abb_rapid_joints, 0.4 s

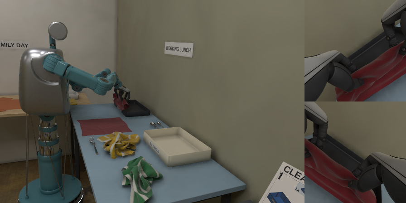R joints 70 15 -75 88 33 -74 74, 560 1 95, 0 17 -99, 100 0 0, 2, tips 13 35 125, 20 51 126, 4 54 125. L joints 40 18 -30 100 21 -85 37, 558 134 96, -1 -17 -99, -100 0 1, 4, tips 17 -34 124, 22 -55 126, 3 -50 126. Torso joints 344. Base. Camera 49 -1762 551, 38 89 -24, 92 -38 5
T_ROB_R: MoveAbsJ [69.5,15.5,-74.9,87.7,33.1,-74.4,73.7], vmax, fine, tool0;
T_ROB_R: g_MoveTo 2.3;
T_ROB_R: Set_thumb [13.3,34.9,124.7];
T_ROB_R: Set_index [20.2,50.7,125.7];
T_ROB_R: Set_middle [4.2,53.5,125.0];
T_ROB_L: MoveAbsJ [40.2,17.8,-29.5,100.0,20.9,-84.8,36.7], vmax, fine, tool0;
T_ROB_L: g_MoveTo 3.6;
T_ROB_L: Set_thumb [17.1,-34.0,124.1];
T_ROB_L: Set_index [22.0,-55.1,125.5];
T_ROB_L: Set_middle [3.5,-50.2,125.9];
Set_torso [344.1];
Set_base [0.0,0.0,0.0];

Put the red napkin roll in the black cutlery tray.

T_ROB_R: MoveAbsJ [70.3,11.5,-74.1,75.0,34.3,-67.6,67.8], vmax, fine, tool0;
T_ROB_R: g_MoveTo 0.0;
T_ROB_R: Set_thumb [16.6,51.1,119.6];
T_ROB_R: Set_index [19.6,39.0,121.6];
T_ROB_R: Set_middle [4.4,50.5,123.5];
T_ROB_L: MoveAbsJ [44.7,15.1,-29.9,87.7,21.1,-78.2,33.2], vmax, fine, tool0;
T_ROB_L: g_MoveTo 0.0;
T_ROB_L: Set_thumb [15.9,-46.9,120.2];
T_ROB_L: Set_index [20.3,-46.0,122.3];
T_ROB_L: Set_middle [4.3,-44.1,122.8];
Set_base [-0.1,0.0,0.0];
